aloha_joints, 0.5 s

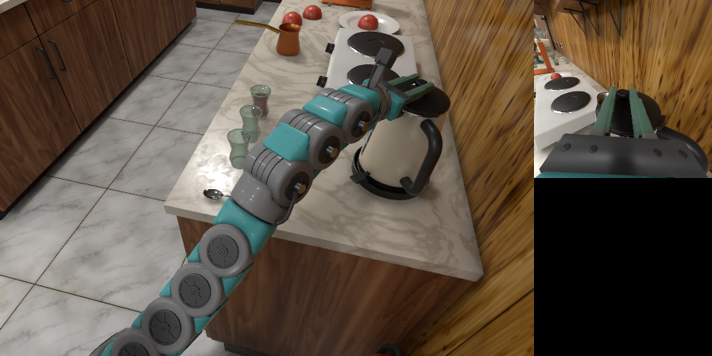R joints -15 -7 25 4 -120 16 -166, 79 -732 1140, 10 -99 -9, -99 -10 -6, 24. Torso joints 213. Camera -269 -149 1489, 57 -38 -72, -52 -85 4
[-0.269, -0.124, 0.436, 0.064, -2.086, 0.279, -2.900, 0.29, 0.213]

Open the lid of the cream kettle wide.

[-0.254, -0.129, 0.436, 0.071, -2.070, 0.275, -2.862, 0.27, 0.213]
